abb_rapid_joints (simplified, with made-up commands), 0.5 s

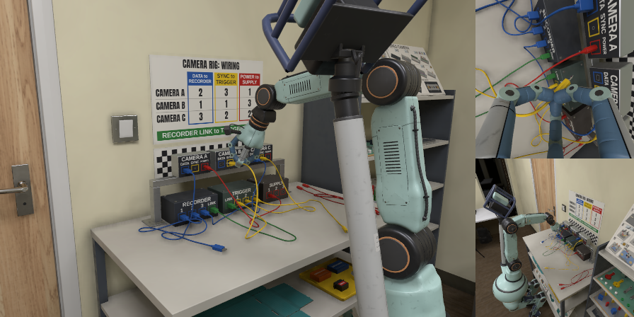R joints -7 -10 100 3 47 48, 498 66 1050, 50 11 -86, 65 -70 28, 1, tips 0 -9 133, 6 3 130, -7 6 134. Torso joints 91. Base. Camera -403 773 1296, 77 -61 -20, -62 -79 0
MoveAbsJ [-6.6,-9.6,99.5,2.7,47.0,47.9], v10, fine, tool0;
g_MoveTo 1.3;
Set_thumb [0.0,-9.1,133.3];
Set_index [6.2,3.4,129.9];
Set_middle [-7.4,6.3,133.9];
Set_torso [90.9];
Set_base [0.0,0.0,0.0];

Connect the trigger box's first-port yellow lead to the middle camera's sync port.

MoveAbsJ [-1.4,-3.7,96.8,-3.6,37.2,65.6], v200, fine, tool0;
g_MoveTo 0.0;
Set_thumb [0.0,-3.2,129.2];
Set_index [3.4,1.5,128.0];
Set_middle [0.4,0.2,127.8];
